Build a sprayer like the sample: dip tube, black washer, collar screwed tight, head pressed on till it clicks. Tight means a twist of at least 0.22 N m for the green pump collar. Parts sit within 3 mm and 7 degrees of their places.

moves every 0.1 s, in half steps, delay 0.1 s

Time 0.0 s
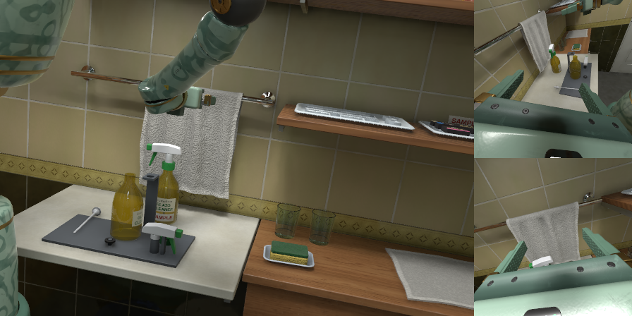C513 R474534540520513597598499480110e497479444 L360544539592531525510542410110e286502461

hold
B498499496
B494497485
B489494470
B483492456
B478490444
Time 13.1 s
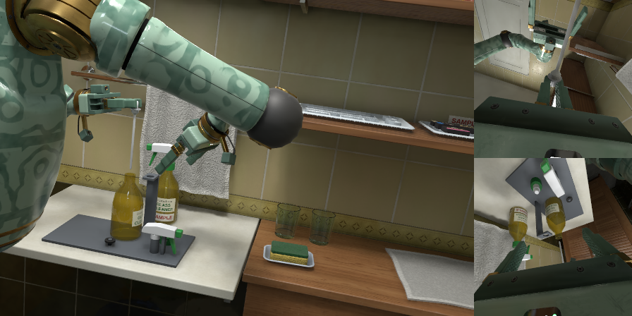C513 R470572515444577532452501413110e517523427 L445538528593485467533500594011e340563499

L500510498498500498500
L498522498
L498538498498500500500
L500552498
L500572500
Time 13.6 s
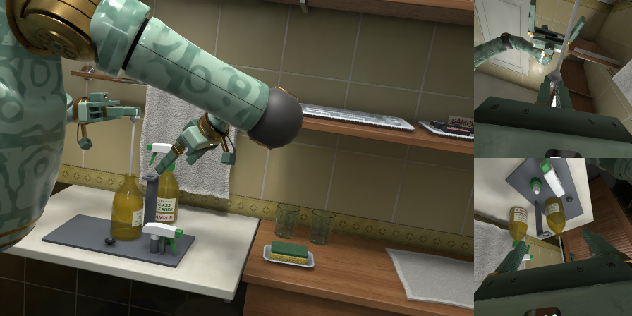C513 R470572515444577532452501413110e517523427 L445546528593483467534501594011e341564496

L500588500
L498594500
L498594498
L500582498
L500564500
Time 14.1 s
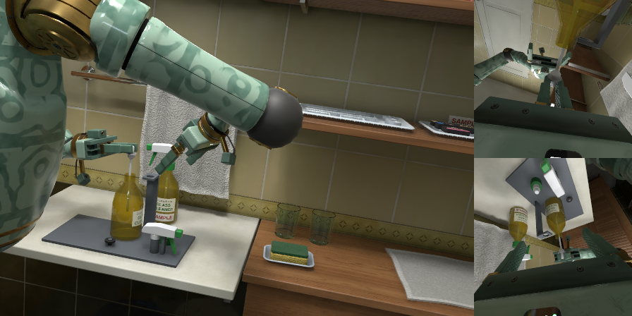C513 R470572515444577532452501413110e517523427 L445571528593483467534501594011e347565493

L500542500
L500530500
L500520500
L500516500500498500519
L500510500
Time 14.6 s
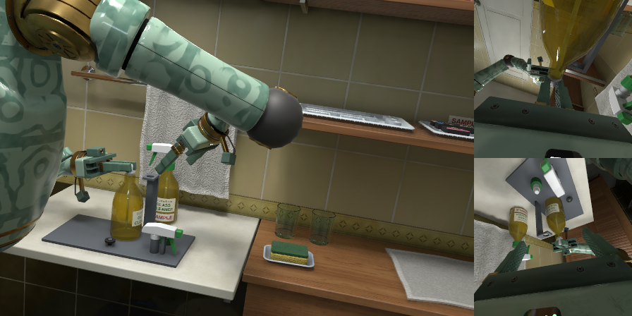C513 R471572515444577532452501413110e517523427 L445579528593483467533501594026e350565493

hold
hold
hold
hold
R496504498500500500460 L481496504500502500500
R490508497500500500460 L465492510500502500540
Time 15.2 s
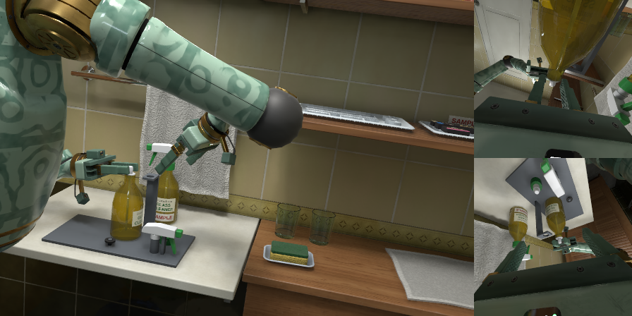C513 R471572515444576532452501413110e517523427 L445579528593483467533501594030e349565493

R482514496502496498460 L454490513500500502540
R477520493507492495466 L454492511498500502540
R475524491514480487500 L461498504485502508540
R475524491523464478500 L468504498468502516535
R473526493532450469500 L468510496444500528500
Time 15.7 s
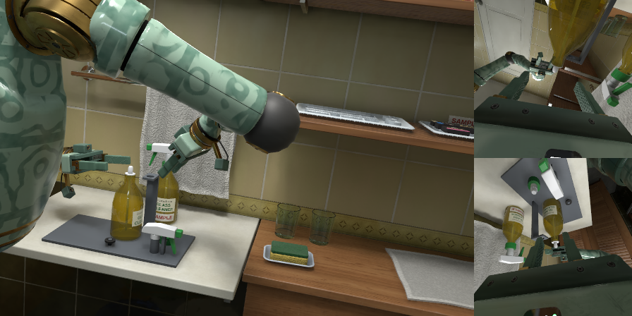C513 R465577513445578531462510408038e516525427 L434578531594486468534510594110e339566492

R471530493536442466500 L466516494423500537500
R471532493536438464500 L469516492413496538500
R471530493537436462500 L471516493409492538500
R473530491534436464500 L471518493407490535500
R475528493532436464500 L473518493408488532500e437484505
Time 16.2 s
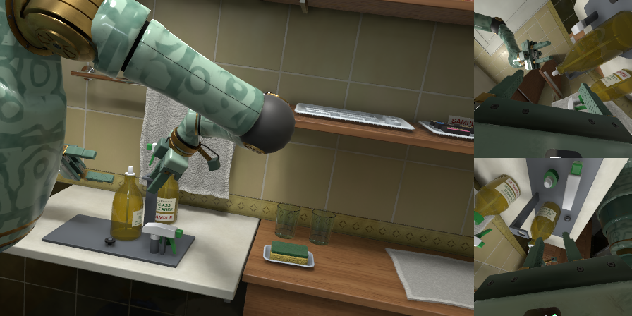C513 R458586511455584530525544414038e514526431 L425583529598498478515580558110e321565490

R477528493530434463500 L475518493408486528500
R477528493528434465500 L473518493409482524500
R477528493528434465500 L473518493407480521500
R475528493526434465500 L475518491407478519500
R476528495524432465500 L475518491408474515500
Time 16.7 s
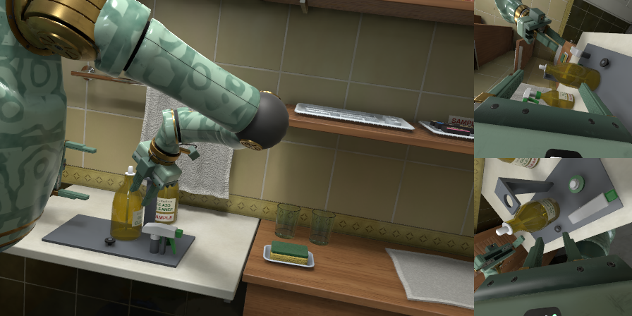C513 R451594509465589530581545462038e512526437 L418588528599508492490596475110e306560491

R476530495522432464500 L475518493408472511500e466490482
R476532495520432466500 L473520491409472507500e471496472
R474532495518432468500 L473520491409470503500e473496473
R476534495518434468500 L473522491411468500500e475498469
R476536497516438470500 L473522489418470496500e482502464
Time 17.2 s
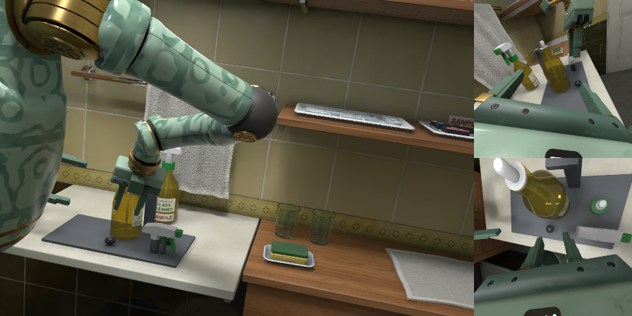C513 R444603508475593528594517529038e507524448 L411594525598516508501542409110e298558485

R476536497511452477500 L475522489436476497500e486504462
R478534499506470485500 L479522488458484497500
R482532502503486492500 L487522488480492498500
R487530505 L493520491
R492518501 L497512494
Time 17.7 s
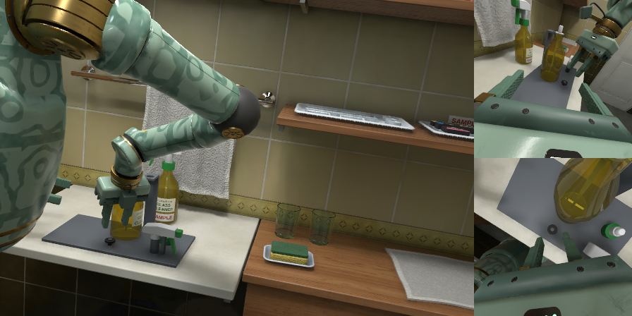C513 R439612508481594528581499558038e501528454 L406600522597519517517499401110e297560477

R498506500
hold
hold
hold
R500512502
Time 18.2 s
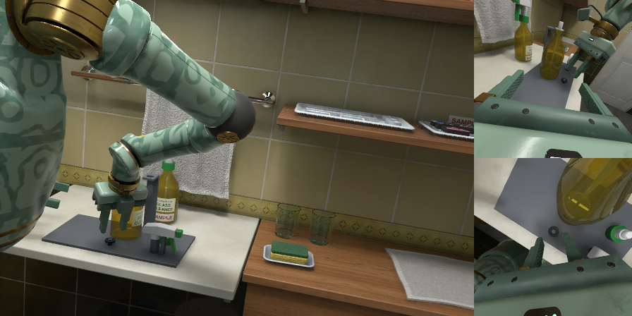C513 R438614508481594528582500558038e500528454 L405601522597519517517500401110e297560476

R497526506498500502500
R495536509
R493538511500500500500
R493530509
R495518505
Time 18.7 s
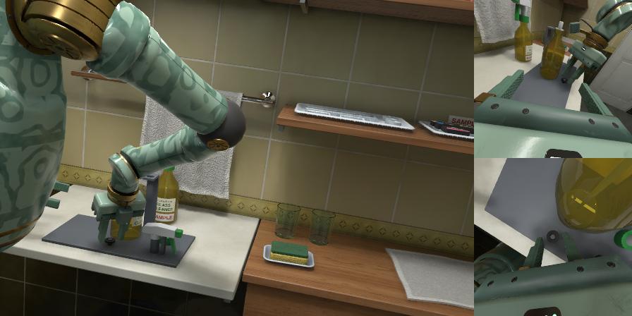C513 R437623511480594527582501558038e495533455 L405601522597519517517500401110e297560476

R498508502
hold
hold
R500498500500500500485
hold
hold
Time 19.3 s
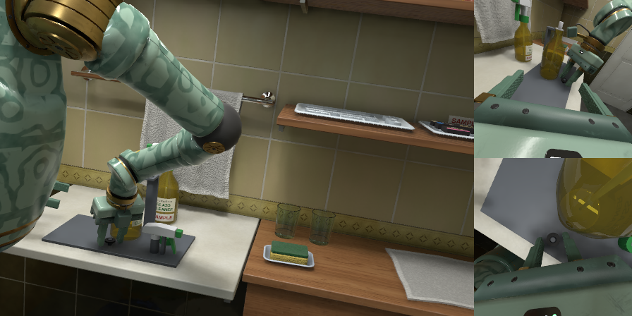C513 R437624511480594527582500558024e495534456 L405601522597519517517500401110e297560476

hold
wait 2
R500486498
R506470497502500500500e514478504
R523458493502504500500
R539446490500510500500
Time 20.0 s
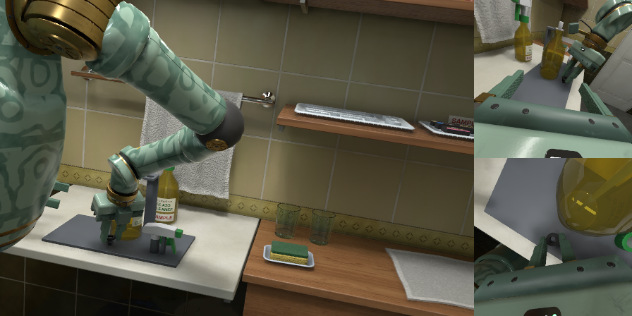C513 R438619511480594528582500557025e498530455 L405601522597519517517500401110e297560476

R542420499498524500500
R535394512498536500500
R519382528500542500500
R504384539500542500500
R493396541500534500500
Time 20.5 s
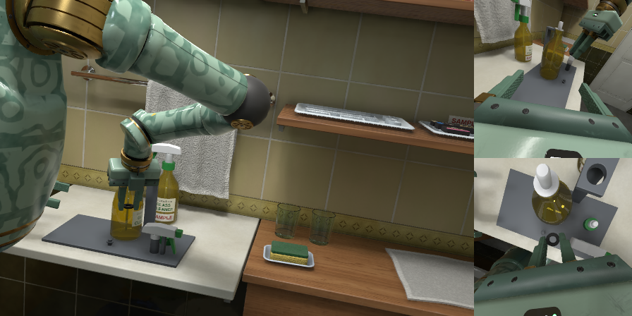C513 R446594514489594533595500532025e506517454 L405601522597519517517500401110e297560476

R487414539500522500500e485452539
R486442531500512500500
R490466521
R493484509
hold
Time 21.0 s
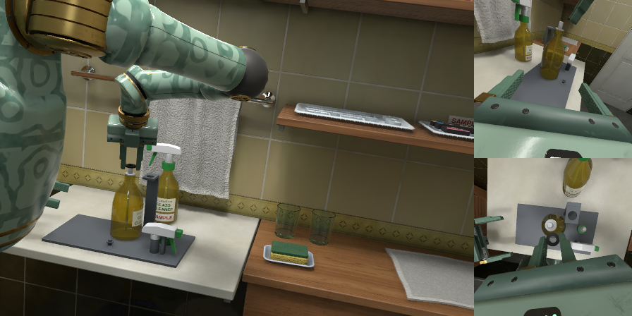C513 R443577522494594534598500518025e503509461 L405601522597519517517500401110e297560476

hold
hold
hold
R499504512
R497506524
R495506528
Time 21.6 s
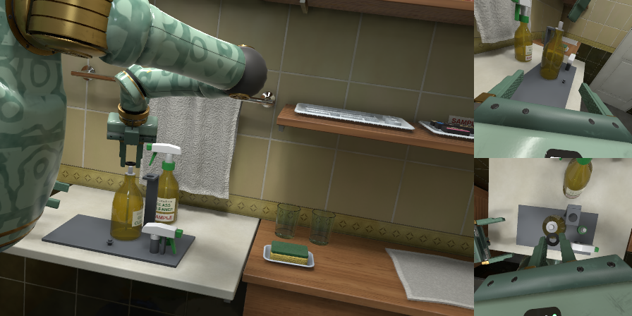C513 R443578524494594534598500518025e502510462 L405601522597519517517500401110e297560476

R495508526
R496516516
R500522504
R500522498
R500520498500500500511
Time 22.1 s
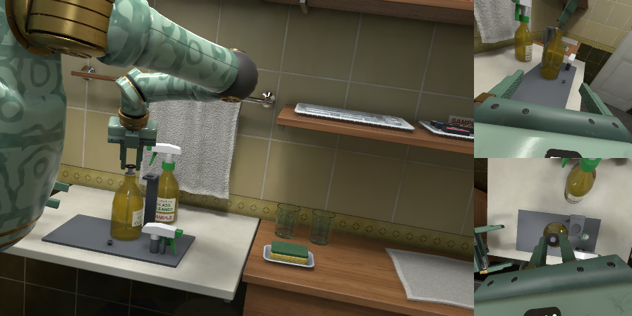C513 R442582528494594534598500518025e499513464 L405601522597519517517500401110e297560476

hold
hold
R500502500
hold
hold
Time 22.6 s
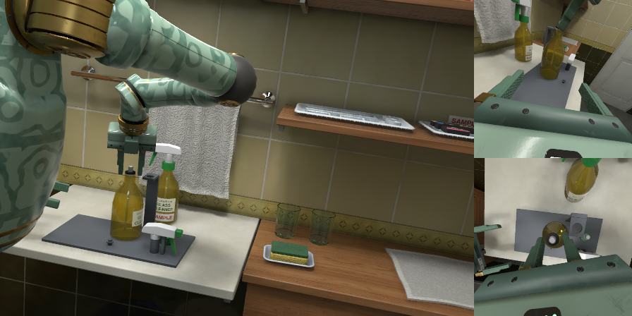C513 R442584528494594534598500518036e499513464 L405601522597519517517500401110e297560476

hold
hold
hold
R500482500
R498464496500500500512
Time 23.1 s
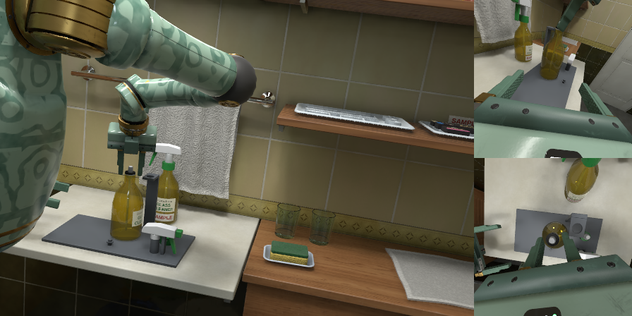C513 R442583528494594534598500518036e499513464 L405601522597519517517500401110e297560476

R498454484
R501456470500506502500
R514470451493526507500
R529488439484548514500
R550522447478574518500
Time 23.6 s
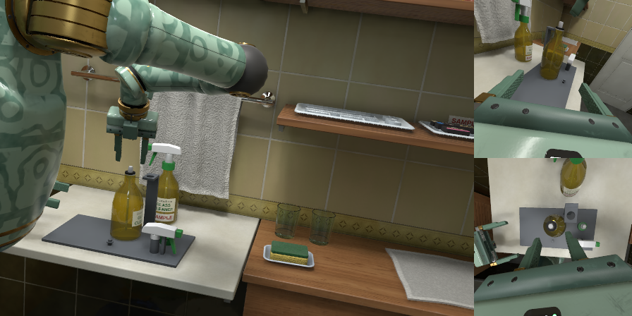C513 R445574518495595530600506499048e505508458 L405601522597518517517500401110e297560476

R569558462474594519500
R573580482474604519500
R568588500472608515500
R561588515475604509500
R551586528477594503500
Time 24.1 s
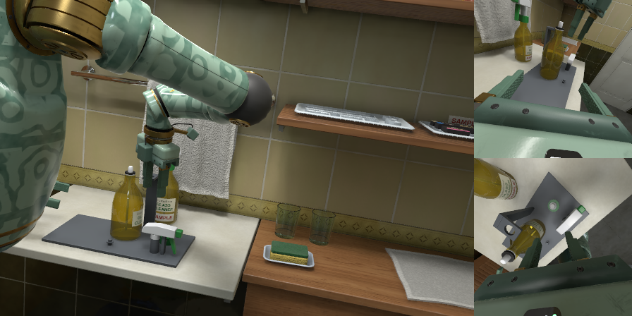C513 R463594515498600508555507417048e504523453 L405601522597519517517500401110e297560476

R536574532484568500500
R524558533492540499500
R515542530498516498500
R507528525
R502514516
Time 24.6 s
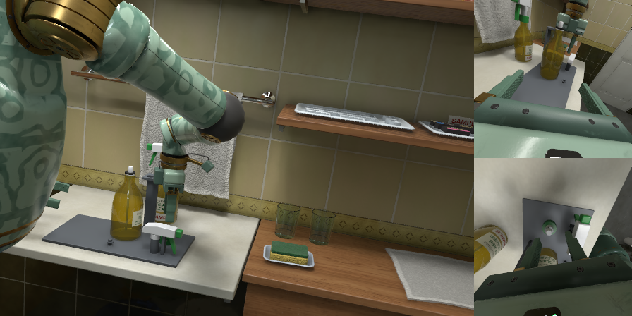C513 R470609523500600499522499403048e494530459 L405601522597519517517500401110e297560476

hold
hold
hold
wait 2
R498512502500502500500
R498528502
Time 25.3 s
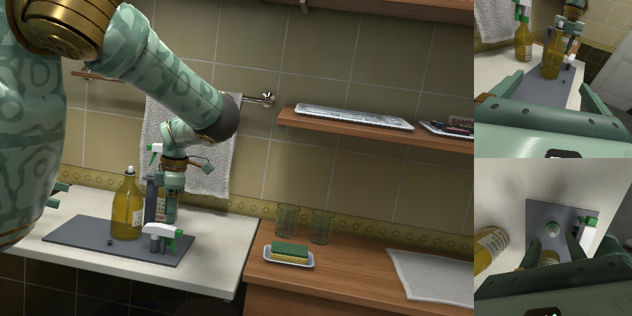C513 R470610524500600500523500403048e493531460 L405601522597519517517500401110e297560476

R498542500
R500548498
R500542500
R500532500
R500522500
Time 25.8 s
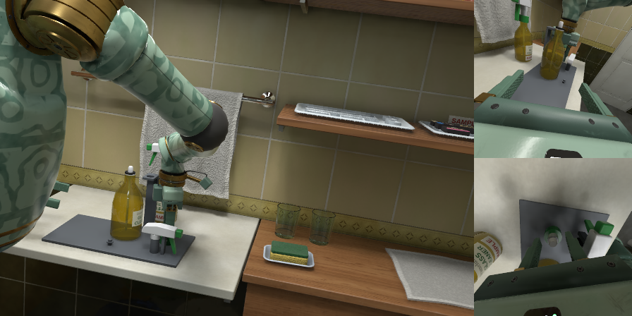C513 R469621524500600500522500402048e487536461 L405601522597519517517500401110e297560476

R498516498
R498508500
R500502500
hold
R502498500502500500483
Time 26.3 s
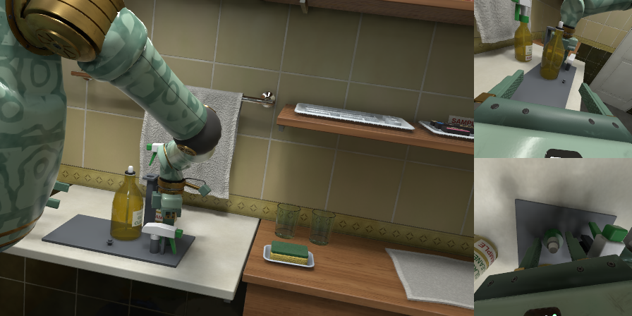C513 R469624524500600500522500402048e486538461 L405601522597519517517500401110e297560476

R500498500
R500500500500500500500
hold
hold
hold
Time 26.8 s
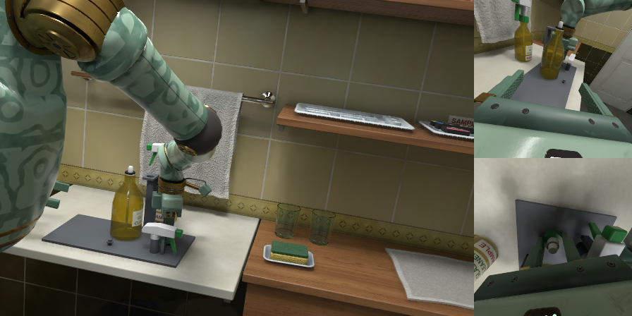C513 R469624524500600500522500402035e486538461 L405601522597519517517500401110e297560476

R500482498
R498466498 L502500500
R498454498 L508500501
R500448498 L520502504
R500436500 L549508510
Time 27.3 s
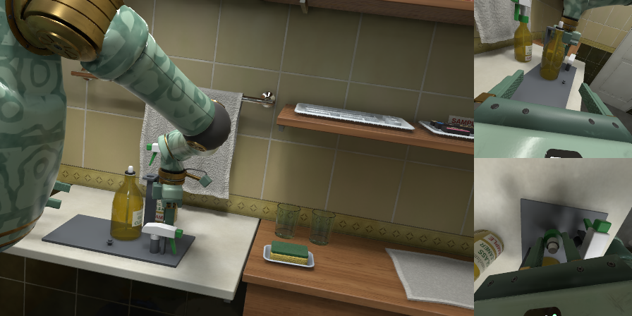C513 R469614524500600501522501403035e491533460 L408601522597518516517500401110e298561477

R498428500 L575512515
R498432500498498500500 L581512515
R498442500498490500500 L569512514500500502500
R496448502500462500500 L557510511
R494454501500432500500 L551508508
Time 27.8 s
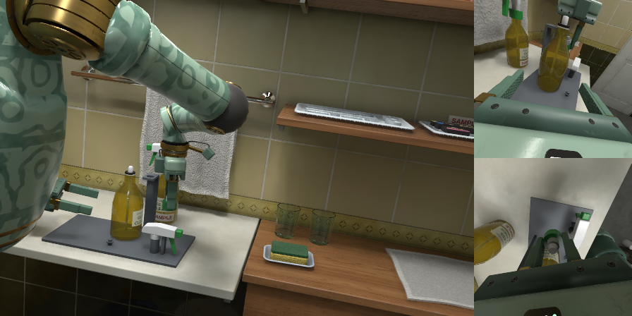C513 R469598524500600501535500406035e498524460 L427605526597519516516500401110e315566484

R496456500498414500500 L543506507
R496454502498404500500 L538506506
R494454501498398500500 L528504505
R492454501500392500500 L522502505
R490456503500390500500 L516504504
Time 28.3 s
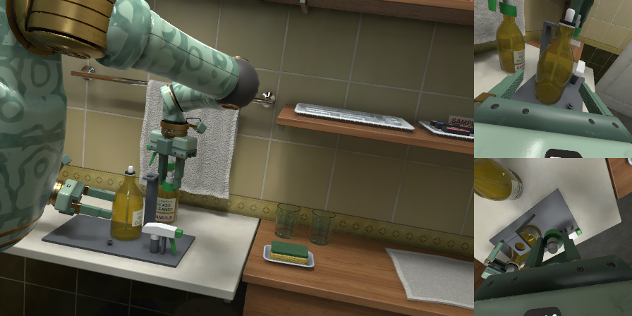C513 R467585525500600500595500470035e500512463 L436606528597519516517500401110e324567486

R490456503500390498500 L516502502
R487458505498388498500 L516502502
R485460504498388500500 L516504502
R481460506498390500500 L516504502
R475462507500390500500 L516502502
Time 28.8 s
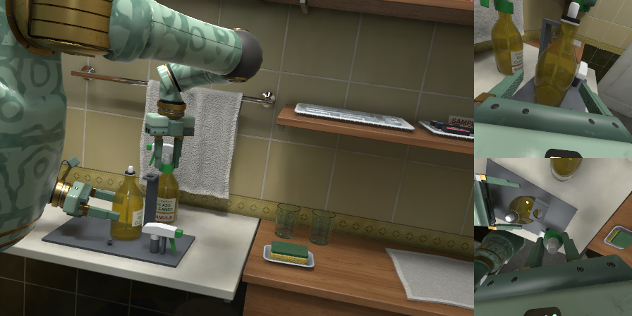C513 R464574526500600500574500567035e500500466 L441607528597519516516500401110e329568486

R469470508500388500500 L516502502
R463478510498390500500 L518502502
R458492513498392500500 L518504504
R458506515500396500500 L518502504
R462516514500410500500 L516502502
